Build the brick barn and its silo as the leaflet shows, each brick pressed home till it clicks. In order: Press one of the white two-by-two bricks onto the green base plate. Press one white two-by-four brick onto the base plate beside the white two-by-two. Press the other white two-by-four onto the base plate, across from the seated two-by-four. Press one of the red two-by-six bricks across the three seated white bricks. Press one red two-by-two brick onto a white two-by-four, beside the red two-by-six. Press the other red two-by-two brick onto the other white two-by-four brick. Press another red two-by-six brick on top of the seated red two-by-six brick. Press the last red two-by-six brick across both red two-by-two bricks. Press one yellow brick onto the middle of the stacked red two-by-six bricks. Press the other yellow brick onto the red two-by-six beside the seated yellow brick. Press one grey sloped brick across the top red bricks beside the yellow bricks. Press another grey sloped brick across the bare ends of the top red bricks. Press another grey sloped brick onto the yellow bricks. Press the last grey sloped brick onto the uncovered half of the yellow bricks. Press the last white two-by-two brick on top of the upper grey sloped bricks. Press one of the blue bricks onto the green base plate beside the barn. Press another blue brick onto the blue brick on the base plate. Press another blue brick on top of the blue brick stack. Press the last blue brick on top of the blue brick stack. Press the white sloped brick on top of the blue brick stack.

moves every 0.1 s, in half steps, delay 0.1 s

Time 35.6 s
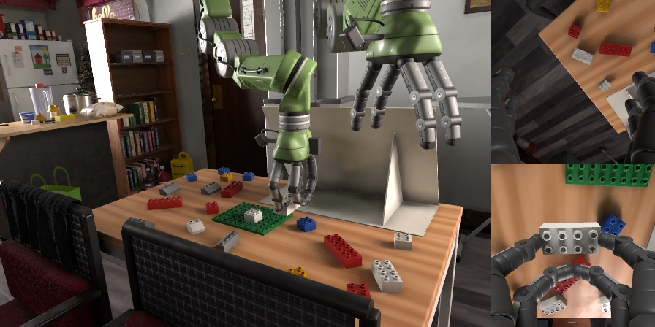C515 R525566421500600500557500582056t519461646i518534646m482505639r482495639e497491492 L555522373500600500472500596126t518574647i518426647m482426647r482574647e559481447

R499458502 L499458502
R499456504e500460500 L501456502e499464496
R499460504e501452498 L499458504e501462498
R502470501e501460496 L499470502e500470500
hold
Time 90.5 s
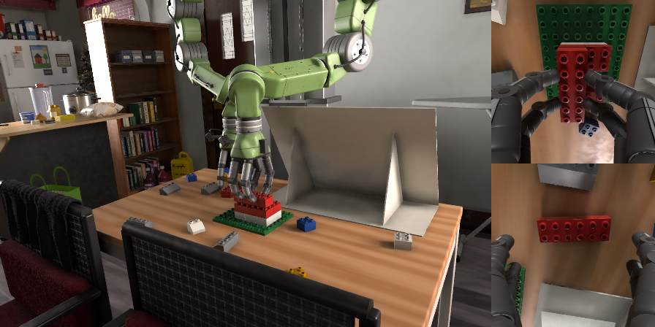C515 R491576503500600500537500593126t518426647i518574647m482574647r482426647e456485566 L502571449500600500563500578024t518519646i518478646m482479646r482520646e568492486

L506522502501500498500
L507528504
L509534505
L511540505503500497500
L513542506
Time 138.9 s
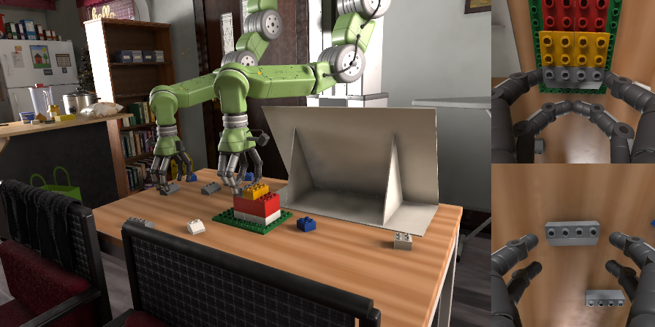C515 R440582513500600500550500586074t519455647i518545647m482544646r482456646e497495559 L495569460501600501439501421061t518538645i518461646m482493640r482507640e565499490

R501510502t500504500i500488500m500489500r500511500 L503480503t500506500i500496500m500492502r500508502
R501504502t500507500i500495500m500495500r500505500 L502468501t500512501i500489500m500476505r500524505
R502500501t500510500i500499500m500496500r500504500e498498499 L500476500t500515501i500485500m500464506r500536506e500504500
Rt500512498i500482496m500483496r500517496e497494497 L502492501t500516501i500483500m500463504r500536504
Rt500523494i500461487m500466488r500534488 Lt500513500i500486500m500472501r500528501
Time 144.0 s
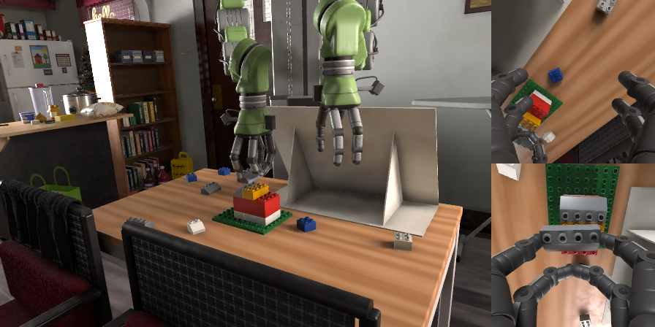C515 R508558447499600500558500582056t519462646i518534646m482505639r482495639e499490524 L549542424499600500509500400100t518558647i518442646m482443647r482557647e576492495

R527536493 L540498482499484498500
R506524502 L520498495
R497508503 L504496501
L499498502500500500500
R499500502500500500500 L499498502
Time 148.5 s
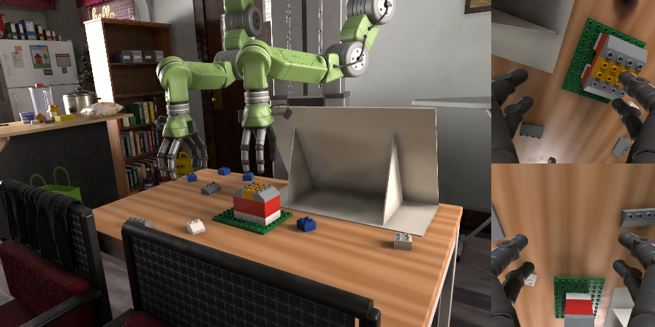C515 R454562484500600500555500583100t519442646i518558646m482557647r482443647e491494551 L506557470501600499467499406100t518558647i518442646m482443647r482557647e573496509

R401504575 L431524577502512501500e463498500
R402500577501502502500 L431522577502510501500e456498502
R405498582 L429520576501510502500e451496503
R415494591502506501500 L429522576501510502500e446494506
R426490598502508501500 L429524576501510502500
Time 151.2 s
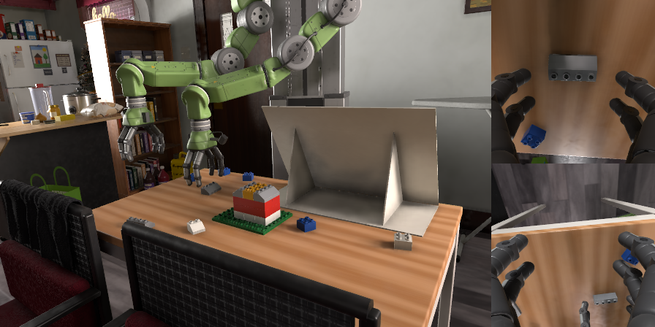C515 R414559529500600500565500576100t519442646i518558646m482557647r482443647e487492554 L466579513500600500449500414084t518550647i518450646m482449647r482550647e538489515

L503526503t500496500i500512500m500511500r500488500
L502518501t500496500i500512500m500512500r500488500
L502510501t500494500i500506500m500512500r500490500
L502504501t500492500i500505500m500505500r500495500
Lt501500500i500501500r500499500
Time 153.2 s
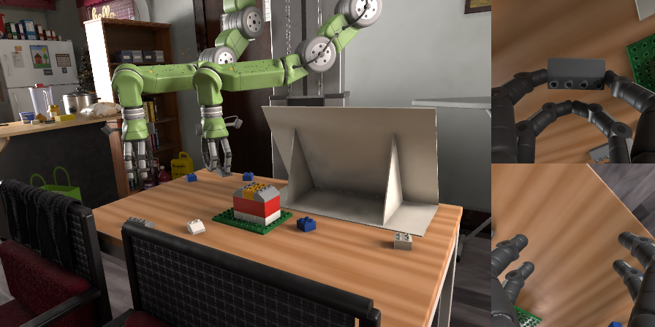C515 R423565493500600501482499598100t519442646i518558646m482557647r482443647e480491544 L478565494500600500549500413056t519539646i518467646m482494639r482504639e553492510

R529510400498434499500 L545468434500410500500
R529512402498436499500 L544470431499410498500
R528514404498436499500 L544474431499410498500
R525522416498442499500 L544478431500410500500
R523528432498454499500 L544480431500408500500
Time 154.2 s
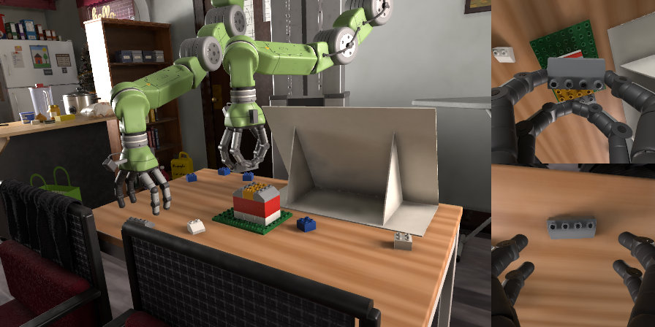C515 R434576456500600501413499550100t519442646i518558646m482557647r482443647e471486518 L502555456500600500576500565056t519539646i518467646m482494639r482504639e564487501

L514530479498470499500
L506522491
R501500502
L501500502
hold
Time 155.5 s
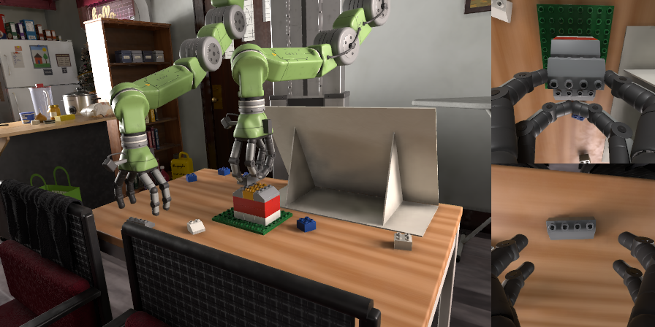C515 R434576456500600500414500550100t519442646i518558646m482557647r482443647e471486518 L505560451500600500562500579056t519539646i518467646m482494639r482504639e564488500

L502510501
L500510500
L500508500
L503514503
L505520505501500498500i501552475r500480488
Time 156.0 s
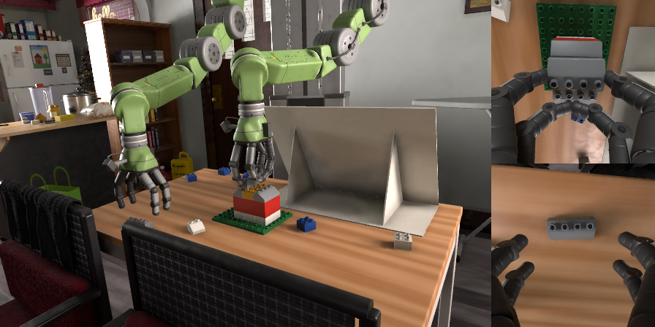C515 R434576456500600500414500550100t519442646i518558646m482557647r482443647e471486518 L504562451500600500561500579056t519539646i518467646m482494639r482504639e564488500

L507524506i501552475
L509530506499500496500i501552476
L509532506
L510532509502500494500
hold
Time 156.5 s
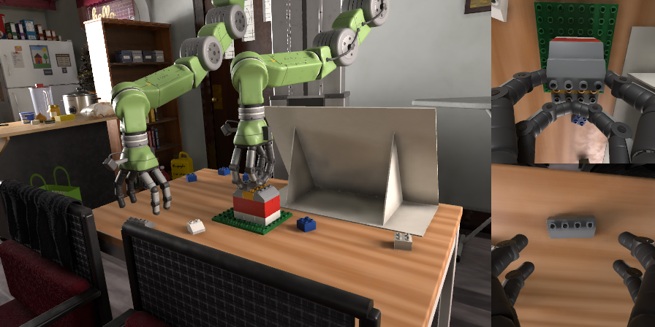C515 R434576456500600500413500550100t519442646i518558646m482557647r482443647e471486517 L505564451500600500561500579056t519539646i518467646m482494639r482504639e563488499

hold
R501506496t500503500i500497500m500497500r500503500 L507518506499500498500t500470492i500541485m500516491r500485491
R499516496t500508500i500491500m500492500r500508500 L505506504501500498500t500489499i500515498m500506498r500494498
R499524496t500512500i500487500m500488500r500512500 L503502503501500498500t500501500i500500501m500499500r500500501
R501528498500498500500i500487500m500488500r500512500 L501500502t500501500i500500501r500501500
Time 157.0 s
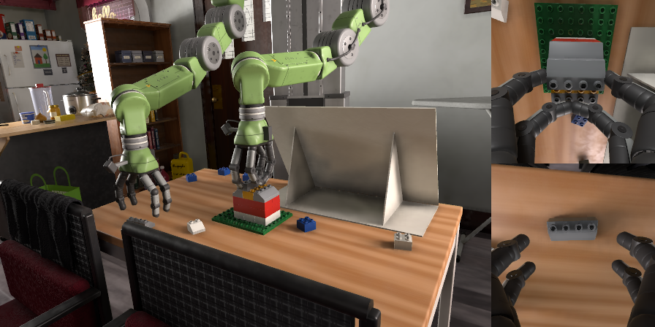C515 R434578455500600500414500550093t519446646i518555646m482554647r482446647e470486516 L505564451500600501561500579057t519539646i518466646m482494640r482505639e564489499

R503524503t500506500i500488500m500488500r500512500 L501498502498500499500t500501500i500499500m500499499r500501499
R503516503t500504500i500488500m500488500r500512500 L501492502t500501500i500499500m500499500r500502500
R503510503t500505500i500488500m500488500r500512500 L503478503t500504500i500495500m500492502r500508502
Rt500507500i500495500m500495500r500505500 L501466502t500511500i500488500m500476505r500524505
R501500502t500510500i500499500m500495500r500505500 L502476501t500509501i500490500m500469506r500532506
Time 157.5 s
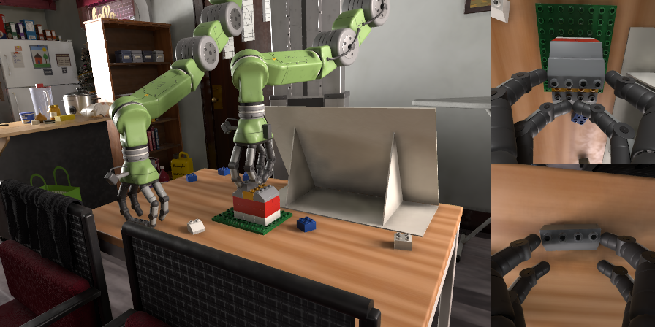C515 R434584455500600500413500550062t519457646i518536646m482535647r482464647e469485514 L504562451500600500561500579064t519543646i518463647m482490640r482509640e564488500

Rt500512498i500482496m500483496r500517496 L502492501t500503501i500496500m500475504r500527504
Rt500523495i500462487m500466488r500534488 Lt500497500i500501500m500485501r500516501
Rt500533489i500448476m500457478r500543478 Lt500496500m500493500r500508500
R502494501i500451478m500471485r500529485 L502496501t500496500i500502500m500498500r500502500
R504480501t500539487i500447474m500480490r500520490 L507482498500502500500t500494500i500503500
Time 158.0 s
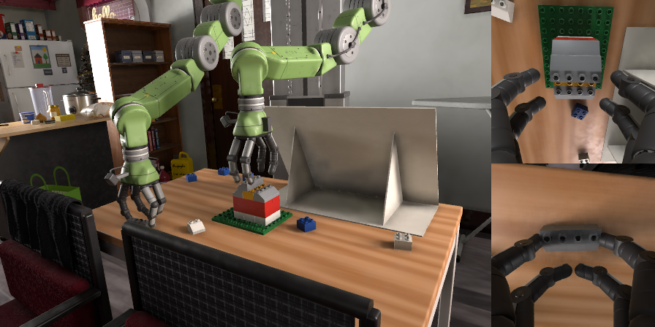C515 R434584455500600500413500550057t519461646i518534646m482505637r482495637e469485514 L504559451500600500561500579077t519548647i518455647m482457646r482543646e564487500

R508462500500504500500 L513466491500506500500t500494500m500501500
R529448500499518502500i500447475 L532464475500516500500t500492499i500512499m500512499r500487499
R552444498500532500500 L553472458501528502500t500498500i500501500m500501500r500499500
R572452495500544500500 L569488446503536503500t500501500
R583460492500550500500 L577498438502540501500
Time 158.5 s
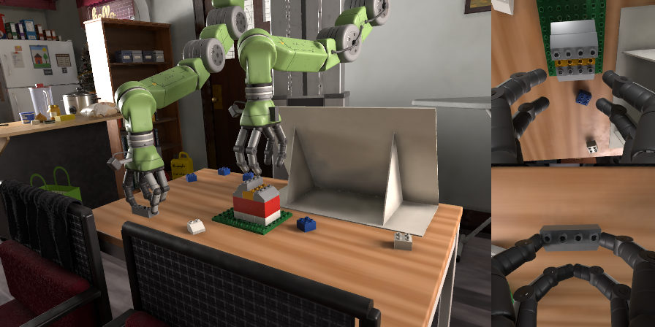C515 R439574455500600500420500560056t519462646i518534646m482505639r482495639e474487520 L511552446500600501570500571061t519540646i518463646m482463646r482536646e567486500

R588468491500552500500 L583512440502542501500
R586468488501554498500 L584520444502542501500
R586466488501552498500 L586528451502540501500
R586462488501550498500 L587534455502540501500
R586458488500548500500 L587534455502542501500
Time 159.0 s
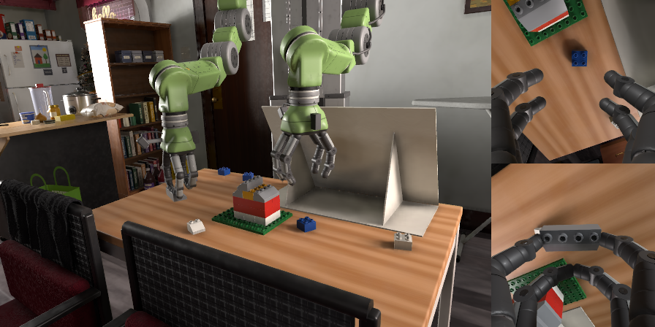C515 R464564452500600500461500592056t519462646i518534646m482505639r482495639e486489526 L535557429498600504593500536067t519542646i518459647m482459646r482541646e573489494

R585456486500548500500 L585530453502542501500
R585460486501550498500 L582528450500544500500
R584468488501552498500 L580526449501546498500
R584478490501552498500 L578526449502546499500
R583486492501552498500 L576526448502546499500
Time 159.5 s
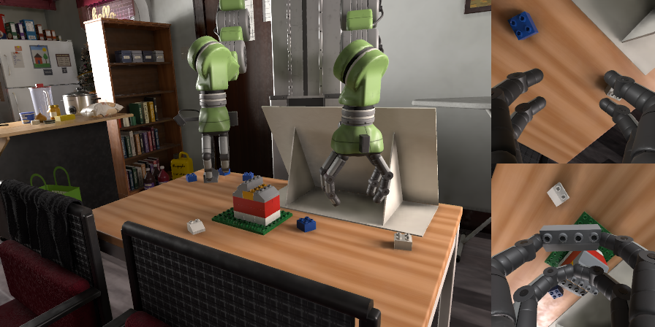C515 R485554448499600500503500600056t519462646i518534646m482505639r482495639e492489526 L556564418499600507600501500067t519542646i518459647m482459646r482541646e576490487

R583494494501554498500 L569532451501544498500
R580500495500554500500 L559536458499538498500
R571512497500550500500 L541538472499526498500
R563520498499544498500 L520534487498514499500
R541528501499530498500 L507520498498506499500
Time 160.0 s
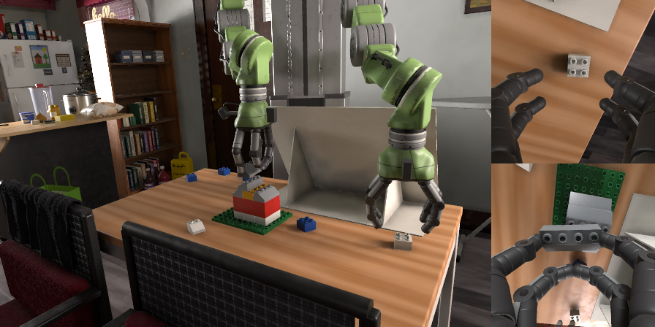C515 R507554446499600500549500587056t519462646i518534646m482505639r482495639e498490523 L573574406503600509594501465067t519542646i518459647m482459646r482541646e580489474

R518532501498514499500
R506522502 L497498503
hold
hold
L499498502
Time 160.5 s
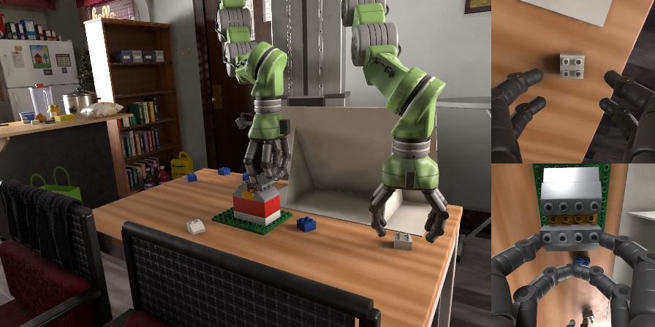C515 R513560446499600500561500579056t519462646i518534646m482505639r482495639e500491522 L574577405503600508593500463067t519542646i518459647m482459646r482541646e580489473

hold
hold
R496498505
L497498503
hold
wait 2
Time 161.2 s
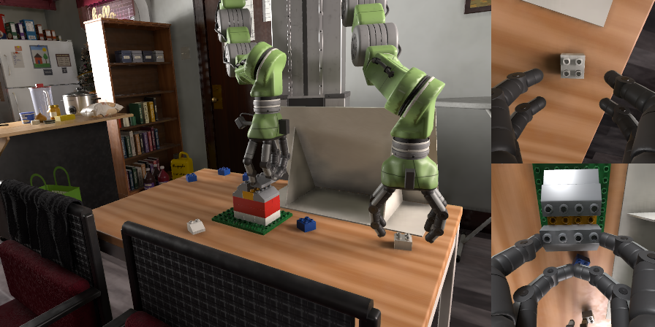C515 R513560446500600500561500579056t519462646i518534646m482505639r482495639e500491522 L574577405503600508593500463067t519542646i518459647m482459646r482541646e580489473

R495504509500502500500
R491508512
R491508512
R492504508
R495504505
R499508504
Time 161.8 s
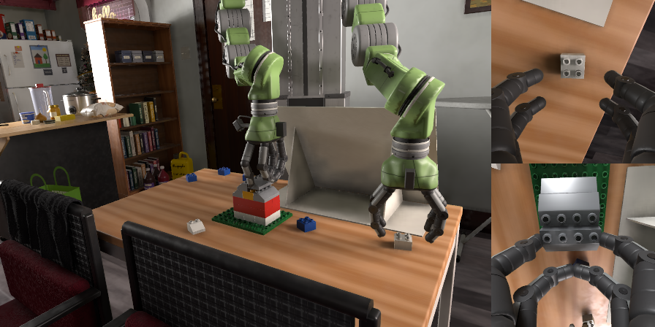C515 R511561448500600500562500579056t519462646i518534646m482505639r482495639e499492524 L574577405503600508593500463067t519542646i518459647m482459646r482541646e580489473

R499514504
R498520506501500498500
R498524508
R497530512
R499534512503500497500
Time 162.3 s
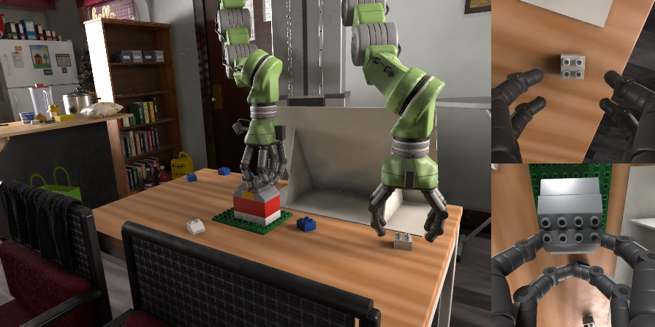C515 R511563448500600500562500579056t519462646i518534646m482505639r482495639e499492524 L574576405503600508593500463067t519542646i518459647m482459646r482541646e580489473

R498534514
hold
L498498499
hold
hold
R497520510501500498500t500530492i500458485m500484491r500516491 L499506502t500497500i500503500m500503500r500497500
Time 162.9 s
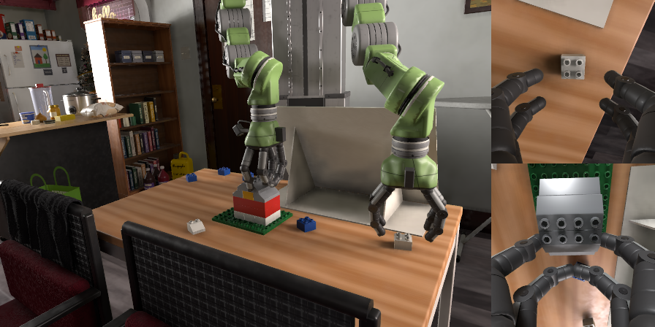C515 R511564448500600500562500579056t519462646i518534645m482505639r482495639e499492523 L574576405503600508593500463067t519542646i518459647m482459646r482541646e580489472

R498508506t500510499i500484498m500494498r500506498 L499516504t500492500i500508500m500508500r500492500
R499504504t500499500i500500501m500501500r500499500 L499524502t500488500i500512500m500512500r500488500
R499500504t500499500i500501500 L499526502t500488500i500512500m500512500r500488500
R499498504t500499500i500501500m500501499r500499499 L499522504t500488500i500512500m500512500r500488500
R499494504t500498500i500501500m500502500r500498500 L499516504t500488500i500512500m500512500r500488500
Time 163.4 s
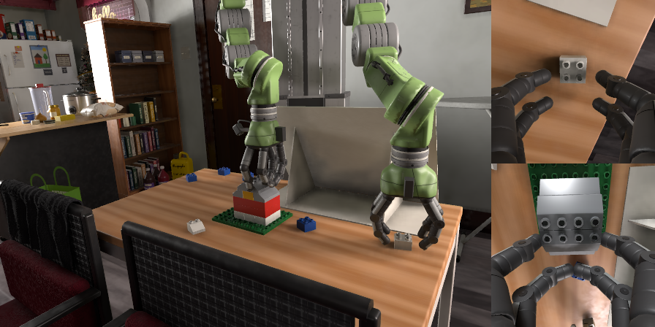C515 R511564448500600501562500579061t519459646i518537646m482507640r482493640e499492524 L574582405503600509593500463041t519528647i518471647m482471646r482529646e579489471

R501480504t500495500i500504500m500508502r500492502 L499508504t500488500i500512500m500512500r500488500
R501466502t500489500i500511500m500524505r500476505 L499504504t500496499i500506498m500505499r500495499
R499474502t500491500i500509500m500531506r500469506 L499502504t500486494i500524490m500519492r500481492
Rt500497500i500504500m500526504r500474504 Lt500474486i500539478m500533481r500467481
Rt500502501i500499501m500515502r500484502 Lt500468483i500544473m500535477r500465477
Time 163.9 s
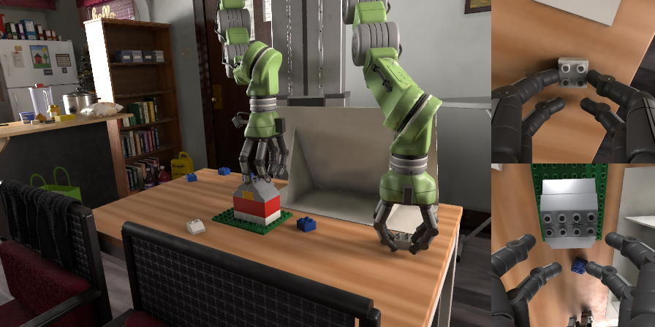C515 R511559448500600500562500579079t519450646i518545646m482528645r482472645e499492525 L574584405503600508593500463026t519521647i518478647m482486644r482514644e579489470

Rt500504500i500498500m500507500 Lt500469483m500525483r500475483
R499496502t500504500i500497500m500501500r500499500 L499496502t500467483i500546472m500527483r500473483
R499484502500502500500t500506500i500497500 L499478504
R499472504500508500500i500495500m500494500r500506500 L491454504500504500500
R499464504499520502500t500513499i500482498m500482498r500518498 L458438511500518500500
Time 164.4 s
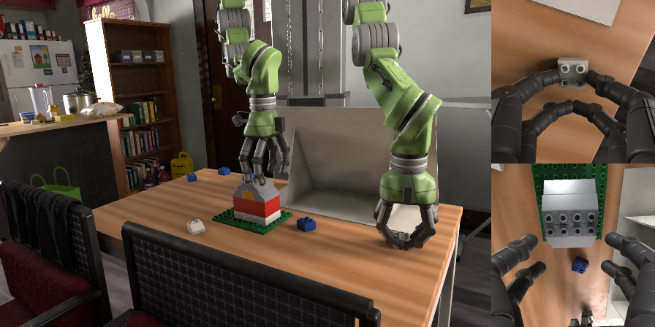C515 R511557448501600500563499578071t519456646i518543647m482542646r482458646e499491525 L574581405503600508593500463024t519519646i518479646m482495641r482505641e579489472

R499462504499530502500t500503500i500496500m500497500r500503500 L422434518500534500500
R499470504500530500500t500498500i500505500m500507500r500494500 L394438525500550500500e463500523
R499478502500522500500 L379446525500560500500e456498515
R498488501500512500500 L379452525500560500500e455494506
L390456522502556501500
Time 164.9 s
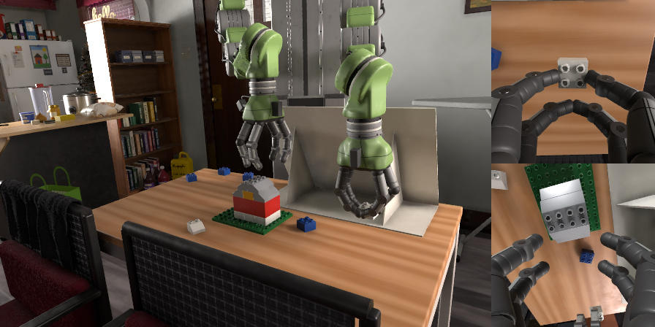C515 R511549448500600500578500563065t519459646i518540646m482540646r482461646e499490525 L553567409506600506574499433024t519519646i518479646m482495641r482505641e572489478

L417468517502544501500
L445480512502530501500
L473488507
L491494504499504502500
hold
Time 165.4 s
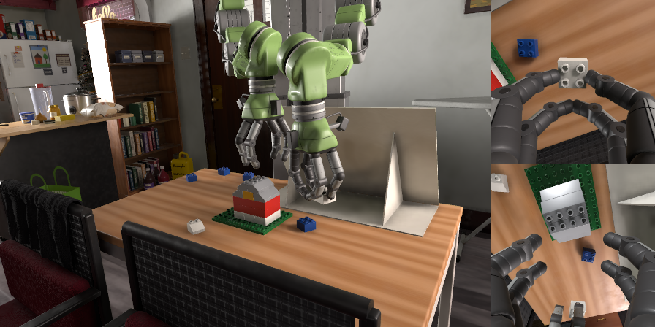C515 R511549448500600500579500562067t519458646i518542646m482542646r482459646e499490525 L533559413508600504547500412024t519519646i518479646m482495641r482505641e564487478

L501500502
hold
hold
hold
L502500501
hold
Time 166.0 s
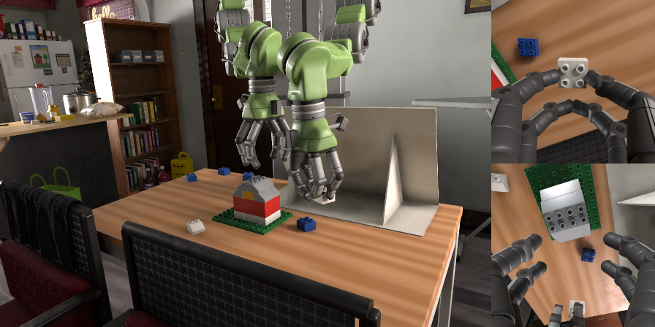C515 R511549448500600500579500562067t519458646i518542646m482542646r482459646e499490525 L533559413507600504547500412024t519519646i518479646m482495641r482505641e564487478

hold
hold
B500503497
B500512486
B501524469
B501536453
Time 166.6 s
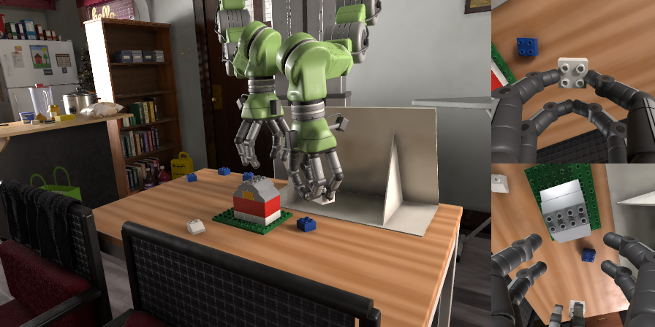C515 R510549448500600500580500560067t519458646i518542646m482542646r482459646e501490525 L532559412508600504545500411024t519519646i518479646m482495641r482505641e565487477

L509500498 B502545442
B502551435
B503554432
B503552434
B503547440
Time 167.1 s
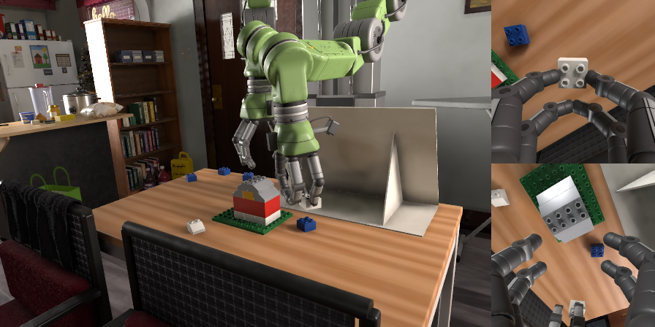C515 R510549446500600500591500542067t519458646i518542646m482542646r482459646e516490523 L524559407508600502525500403024t519519646i518479646m482495641r482505641e569487463

B502538450
B501528463
B500515479
hold
hold
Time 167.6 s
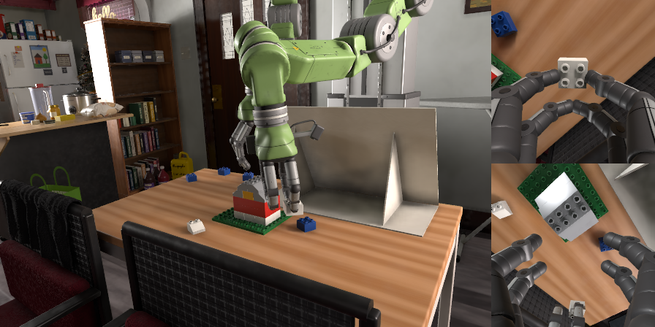C515 R509549444500600500597500526067t519458646i518542646m482542646r482459646e528490520 L515560403508600501509500400024t519519646i518479646m482495641r482505641e569487452

hold
hold
hold
hold
hold
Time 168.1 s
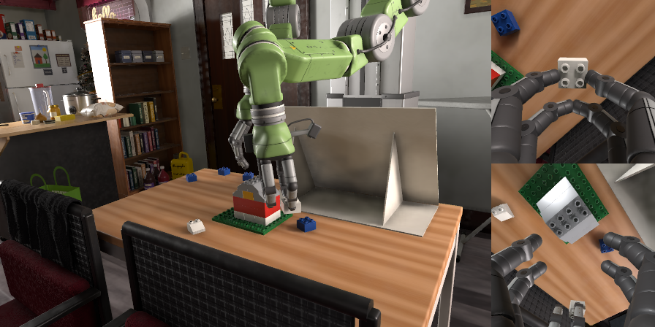C515 R508549446500600500597500526067t519458646i518542646m482542646r482459646e527490520 L515559404509600501509500400024t519519646i518479646m482495641r482505641e569487452

hold
R501498504
hold
R492496506500506500500
R478490511500518500500
